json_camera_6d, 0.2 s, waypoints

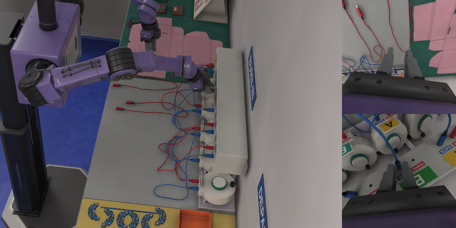R 157 -106 2014, 53 36 77, 10 -92 37, 20. L -88 -280 2183, 4 75 66, 38 -62 68, 27. Base. Camera 2329, 9 -71 -70
{"right": {"position": [0.157, -0.106, 2.014], "rotation": [-0.842, 0.118, 0.527, 0.102, -0.924, 0.369], "gripper": 0.020}, "left": {"position": [-0.088, -0.280, 2.183], "rotation": [-0.924, -0.226, 0.308, 0.380, -0.622, 0.685], "gripper": 0.027}, "base": [0.000, 0.000, 0.000]}

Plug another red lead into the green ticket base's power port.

{"right": {"position": [0.151, -0.108, 2.013], "rotation": [-0.843, 0.117, 0.524, 0.101, -0.924, 0.369], "gripper": 0.019}, "left": {"position": [-0.088, -0.280, 2.183], "rotation": [-0.924, -0.226, 0.308, 0.380, -0.622, 0.685], "gripper": 0.027}, "base": [0.000, 0.000, 0.000]}
